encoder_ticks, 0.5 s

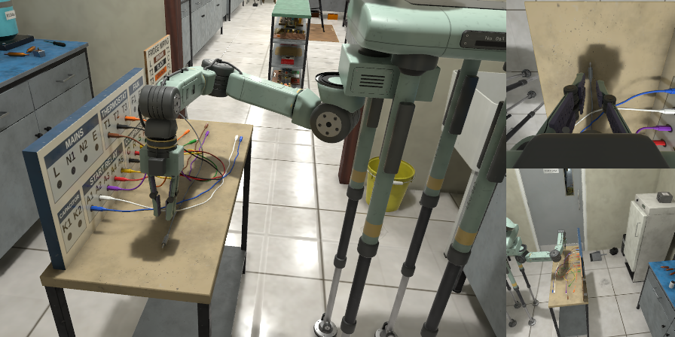R joints 22 98 -80 109 101 -89 -2, 618 286 872, 0 14 -99, 100 0 0, 18. Torso joints 595. Base. Camera 363 1019 1410, 6 -87 -49, -99 -10 4
2303,3157,1135,3284,3196,1038,2022,18,595,0,0,2048

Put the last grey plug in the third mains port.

2321,3112,1067,3318,3128,1090,2008,18,592,0,0,2048
